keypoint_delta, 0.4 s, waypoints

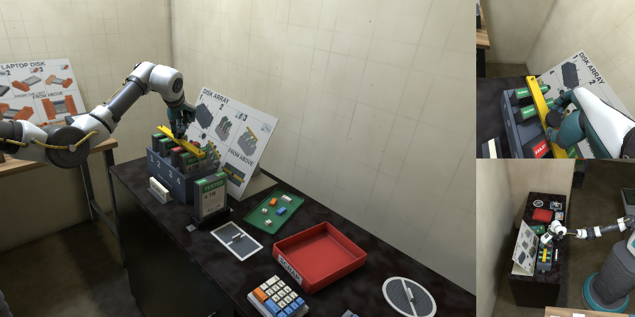R -174 439 959, 0 100 -1, 20 1 98, 35, tips 15 24 124, 23 75 126, 6 74 125, -10 40 61, -21 39 55. Base. Camera 638, 3 48 87, 100 -6 0

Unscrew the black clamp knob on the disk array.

R500501500455499528540499474t500496500i500501500m500501499r500500501l500500501 B500500500
